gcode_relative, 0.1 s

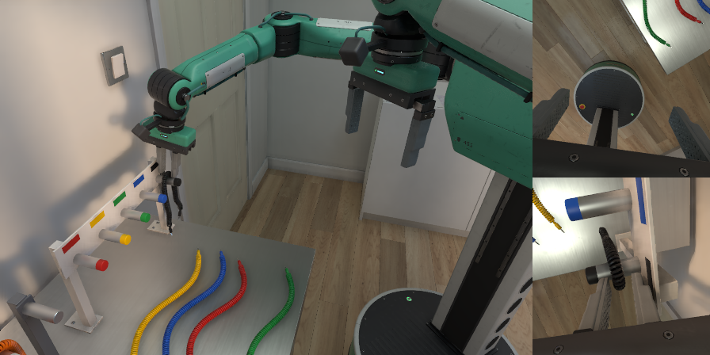R 733 -431 205, 12 -13 -98, 70 -69 18, 23. L 501 -10 421, 0 0 -100, 0 -100 0, 110. Camera 880 325 663, -41 -73 -55, -88 48 1

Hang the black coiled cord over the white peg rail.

T1 G91 G1 X0.0 Y0.1 Z0.0 A0.0 B0.0 C0.0 S23.8
T2 G91 G1 X0.0 Y0.1 Z0.0
